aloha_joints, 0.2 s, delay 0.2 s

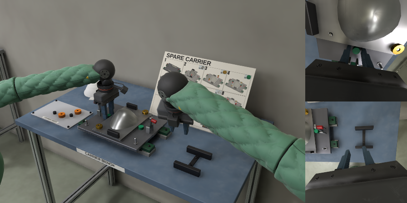R joints 105 40 -86 115 -94 86 62, 732 -63 175, 38 10 -92, 25 -97 0, 37. L joints 92 53 -83 97 -88 98 -42, 812 336 57, 0 0 -100, -100 -6 0, 32. Torso joints 476. Base. Camera 12 -466 726, 72 51 -48, 57 -82 -1
[1.613, 0.930, -1.446, 1.700, -1.533, 1.716, -0.742, 0.29, 1.841, 0.689, -1.495, 2.005, -1.646, 1.507, 1.082, 0.33, 0.476, 0.000, 0.000, 0.000]

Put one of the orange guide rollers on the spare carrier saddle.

[1.633, 0.942, -1.421, 1.711, -1.529, 1.708, -0.542, 0.29, 1.840, 0.689, -1.496, 2.005, -1.646, 1.506, 1.082, 0.33, 0.476, 0.000, 0.000, 0.000]
